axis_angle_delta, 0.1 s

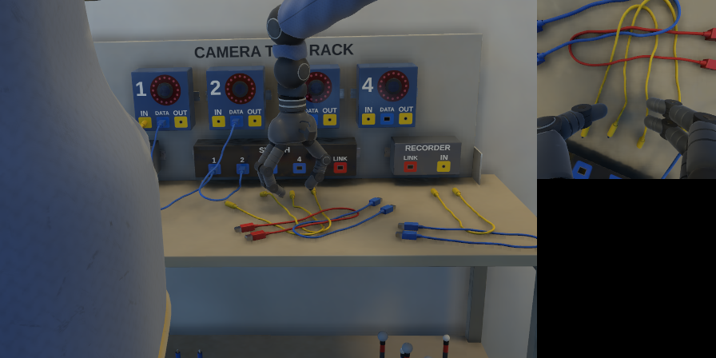R 835 -415 848, 0 0 -100, -34 94 0, 57, tips 0 -41 166, 15 39 167, -15 39 167. Camera -501 -284 1294, 95 -5 -30, -6 -100 -3

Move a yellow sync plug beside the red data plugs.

position: 0.3 0.3 0.2; rotation: -0.24 -0.53 -0.82 0.3; gripper: 5.6; thumb: 0.0 0.1 -0.1; index: 0.0 -0.2 -0.3; middle: 0.0 -0.2 -0.3
